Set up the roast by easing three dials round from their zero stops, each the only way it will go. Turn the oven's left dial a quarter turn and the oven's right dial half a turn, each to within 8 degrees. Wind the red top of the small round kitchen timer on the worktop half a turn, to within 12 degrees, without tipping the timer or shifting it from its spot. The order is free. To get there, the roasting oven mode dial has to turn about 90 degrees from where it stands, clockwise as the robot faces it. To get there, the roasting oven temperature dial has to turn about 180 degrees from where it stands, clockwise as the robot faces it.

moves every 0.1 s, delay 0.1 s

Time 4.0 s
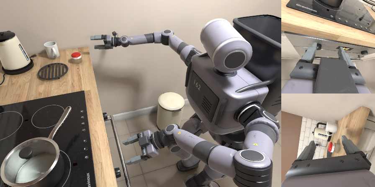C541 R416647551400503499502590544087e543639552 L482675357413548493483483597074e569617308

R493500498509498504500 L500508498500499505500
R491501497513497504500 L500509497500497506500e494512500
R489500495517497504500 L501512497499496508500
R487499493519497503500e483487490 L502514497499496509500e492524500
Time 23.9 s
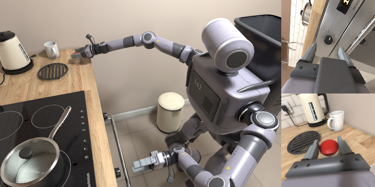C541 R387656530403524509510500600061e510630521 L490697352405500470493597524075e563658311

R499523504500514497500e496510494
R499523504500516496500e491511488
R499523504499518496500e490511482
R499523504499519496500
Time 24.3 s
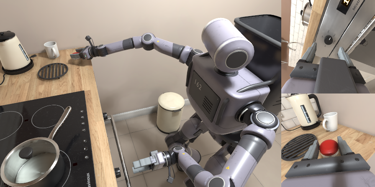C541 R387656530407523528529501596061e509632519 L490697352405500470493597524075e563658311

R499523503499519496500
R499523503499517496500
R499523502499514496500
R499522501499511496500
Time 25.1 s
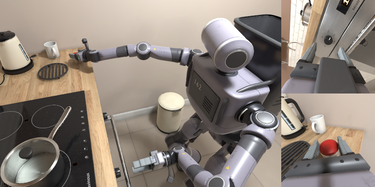C541 R388656531423524559561501579061e502637501 L490697352405500470493597524075e563658311

R498511500
L499501501
hold
R499510500500499498526
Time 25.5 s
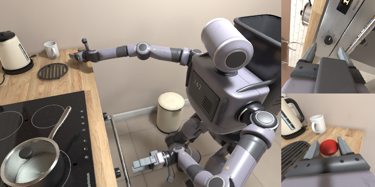C541 R388656531423524559561501579061e502637501 L490697352405500470493597523075e563658311

R499506500500500499500
R499501500500501500500
R499500500
R500500500
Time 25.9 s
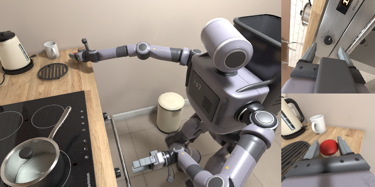C541 R388656531423524559561501579061e502637501 L490697352405501470493597523075e563658311

hold
R500500500500499500500
R499501500500494500500
R499501499500489500500
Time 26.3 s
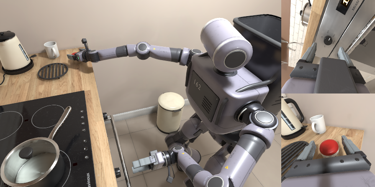C541 R388656531423524559561501579087e502636501 L490697352405501470493597523075e563658311

R499500499500485500500
R499501498500483499500
R499501498500482499500
R499501498500481500500
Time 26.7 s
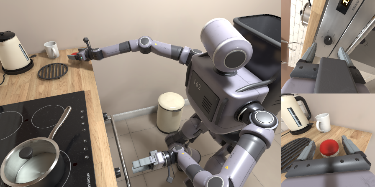C541 R387656531413524543545500589087e506632513 L490697352405501470493597523075e563658311

R499500498500481500500e511503522
R500500498500482500500
R500501498500482500500
R500500498500482500500
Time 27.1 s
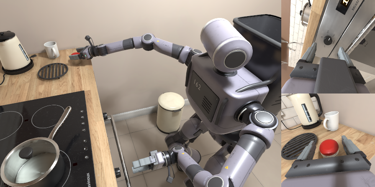C541 R387657530405524519520500598087e511632522 L490698352404501470493597523075e563658311

R499497499500483501500
R500496498500483501500
R501499498500485500500
R502504500500489498500
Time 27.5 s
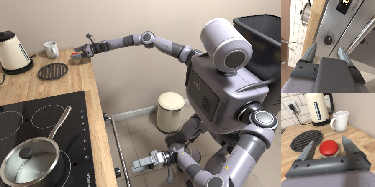C541 R387655529403522495494500600087e510629521 L490697352405501470493597523075e563658311

R500502499500493499500
R500500498
hold
R500500500
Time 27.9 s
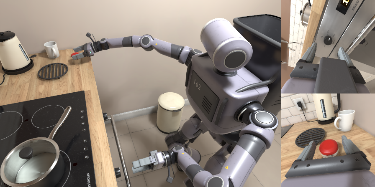C541 R387656529404524484483500599087e509633519 L490697352405501470493597523075e563658311

R500500500500501500460
R499501499500500500460
R499500498500500500460
hold
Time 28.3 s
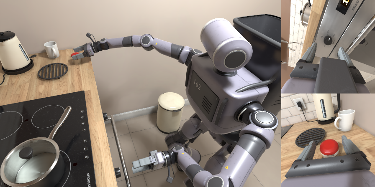C541 R387656529404524484484500599087e509633520 L490697352405501470493597523075e563658311

R500500499500500500460
R500500500500500500490
R500500500500500500490
R500500500500500500490
R500501500
R500506500501500499500
R500513500501500498500
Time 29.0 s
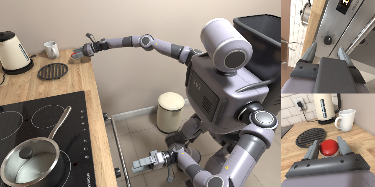C541 R387656528404524484484500599061e509633519 L490697352405501470493597523075e563658311

R500519500501499497500
R500524500502499496500
R500525500502503496500
R500524501502506496500
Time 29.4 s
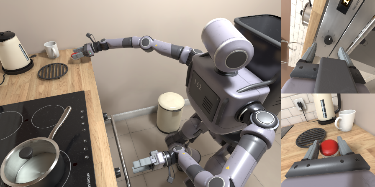C541 R387656528404523484484500599061e508635518 L490697352405500470493597524075e563658311

R499525500501508495500
R500525500501509495500
R500526502501510495500
R500526505501511495500
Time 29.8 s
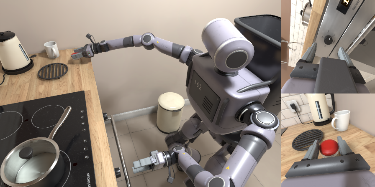C541 R387656529403523497497500600061e510631520 L490697352405500470493597524075e563658311

R500525505501510495500
R499524504501510496500
R499524504501510496500
R499523504500512496500
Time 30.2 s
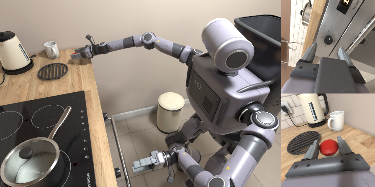C541 R387656529403523511511500599061e510631521 L490697352405500470493597524075e563658311

R499523504500514496500e495511494
R499524503500516496500e493514490
R499524504500517496500
R499524503499519496500
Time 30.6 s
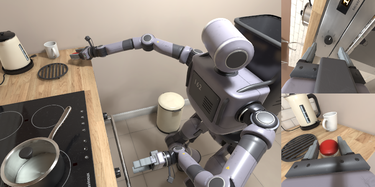C541 R387656530407523530531501595061e509633519 L490697352405500470493597524075e563658311

R499524503499519496500
R499524503499518496500
R499524502499514496500
R499524501499511496500
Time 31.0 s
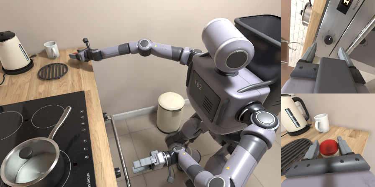C541 R388656531418524553554501584061e504635508 L490697352405500470493597524075e563658311

R499519501499506497500
R499513501
R499512501499500498500
hold
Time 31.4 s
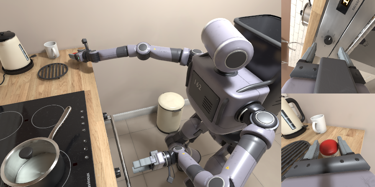C541 R388656531423524558560501580061e502637501 L490697352405500470493597523075e563658311

hold
hold
R499506500500500499526
R500501500500501500500
R500500500
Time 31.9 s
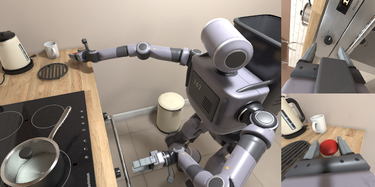C541 R388656531423524559561501580061e502637502 L490697352405501470493597523075e563658311

hold
hold
R500500500500499500500
R499501500500495500500
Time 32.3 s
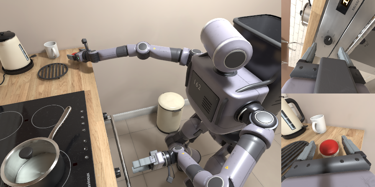C541 R388656531423524559561501579087e502637502 L490697352405501470493597523075e563658311

R498500500500490499500
R499500499500486499500
R499501498500483500500
R499501498500482500500
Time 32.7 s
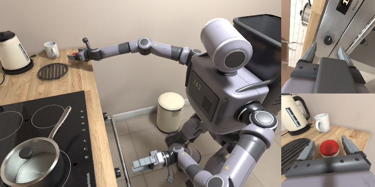C541 R387656530415524547548500588087e504634510 L490697352405501470493597523075e563658311

R499501498500482500500
R499501498500482500500
R499500498500481500500
R499500498500481499500
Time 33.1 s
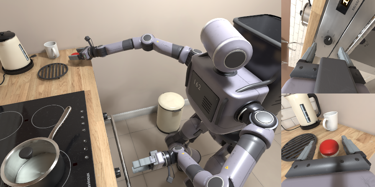C541 R387657529406524523524500597087e509632520 L490697352405501470493597523075e563658311

R500500499500482500500
R500498498500482501500
R500498498499482501500
R500498498499485499500
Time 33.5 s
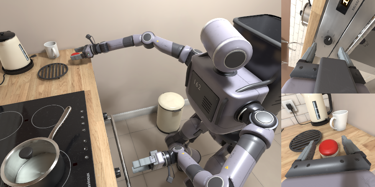C541 R387656529403523497497500600087e510629521 L490697352405501470493597523075e563658311

R501504499500489498500
R501502498
R500501498500498500500
R500500500
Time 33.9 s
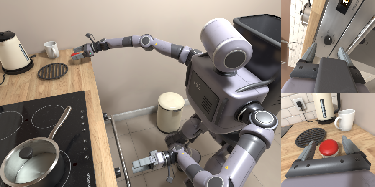C541 R387656528404524484484500599087e509632519 L490697352405501470493597523075e563658311

hold
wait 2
R500500499500500500460
R500500499501500500460
R500500499501500500460
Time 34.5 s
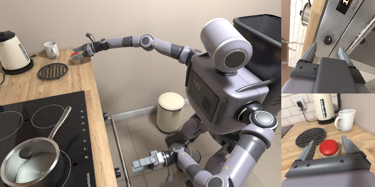C541 R387656528404524484484500599087e509633519 L490697352405501470493597523075e563658311

hold
hold
R500500500500500500460
R500500500500500500490
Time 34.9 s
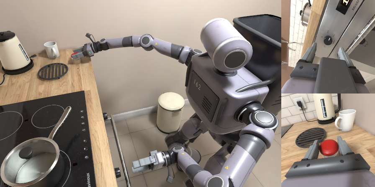C541 R387656528404524484484500599061e509632519 L490697352405501470493597523075e563658311

R500501500500500500490
R500507500500499499490
R500513500
R500519500501499497500
R500524500501500496500
R500525501501503496500
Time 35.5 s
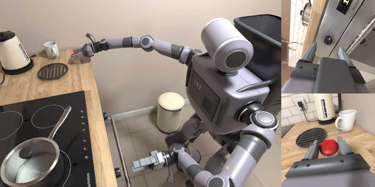C541 R387656528404523484483500599061e508634518 L490697352405500470493597524075e563658311

R500524501501507496500
R500525501501508495500
R500525501501509495500
R501525503501510495500
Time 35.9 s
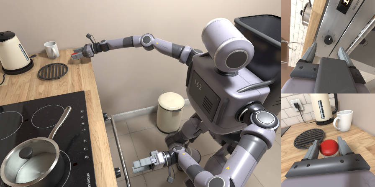C541 R387656528403523491491500600061e509632520 L490697352405500470493597524075e563658311

R501526505501511495500
R500525505501511495500
R500524505500510496500
R500524505500510496500
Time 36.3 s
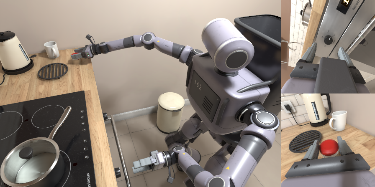C541 R387656529403523506506500600061e510631521 L490697352405500470493597524075e563658311

R500523505500512496500
R500523505500515496500e495509493
R500524505499516496500e494513491
R500524505499518496500
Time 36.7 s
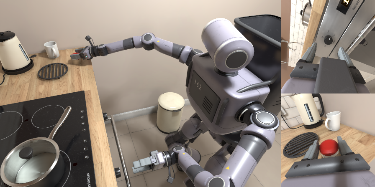C541 R387656529405523522522500597061e509632520 L490697352405500470493597524075e563658311

R500524505499519496500
R500524505499519496500
R501524504499518496500
R500524504499515496500
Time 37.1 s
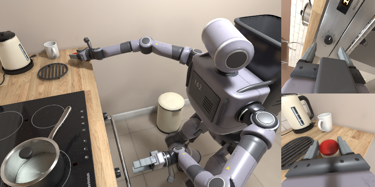C541 R387656530414523545546501589061e505635512 L490697352405500470493597524075e563658311

R500523503499511496500
R500518503499506497500
R500513503
R500511503
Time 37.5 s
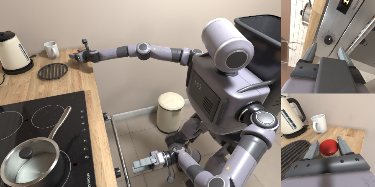C541 R388657530422523558560501580061e502638502 L490697352405500470493597524075e563658311

hold
hold
R500506501500500499520
R500501500500500500500
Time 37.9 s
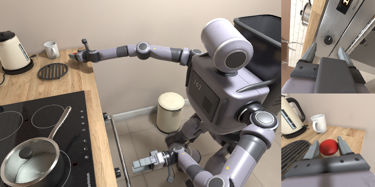C541 R388657530422524558560501580061e502637502 L490697352405500470493597524075e563658311

R500500500
R500500500500500500500
hold
R500498500
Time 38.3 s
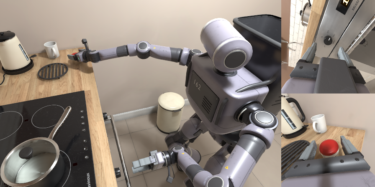C541 R388657530422524558560501580081e502636503 L490697352405501470493597523075e563658311

R501489499499499500500
R502480496498496500500
R505476492496491499500
R507480488493486499500
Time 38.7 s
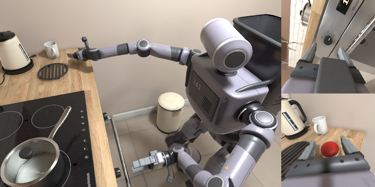C541 R388652530421524556558502582081e503633506 L490697352405501470493597523075e563658311

R508486485492483499500
R509492483492482499500
R509496483492482499500
R510499484492482499500
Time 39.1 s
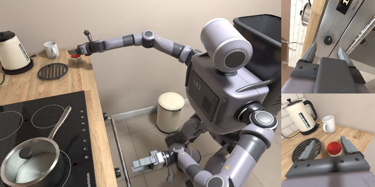C541 R392646524411530534538510592081e511627521 L490697352405501470493597523075e563658311

R510501484492482499500e517498522
R511502482492482499500e516498519
R513501480491482499500
R516502479491483500500
